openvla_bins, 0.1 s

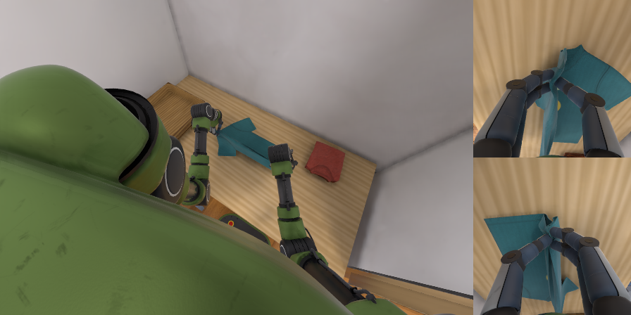R 201 36 834, 0 45 89, -55 74 -38, 0, tips 0 -9 145, 12 5 146, -12 3 145. L -113 -150 928, 0 46 89, 55 -74 38, 0, tips 0 12 145, 12 -5 147, -12 -5 146. Base. Camera 857, 0 -45 -89

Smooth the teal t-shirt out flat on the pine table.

131 122 125 128 128 128 0 128 128 128 128 128 128 128 128 128 131 122 124 128 128 128 0 128 128 128 128 128 128 128 128 128 128 128 128
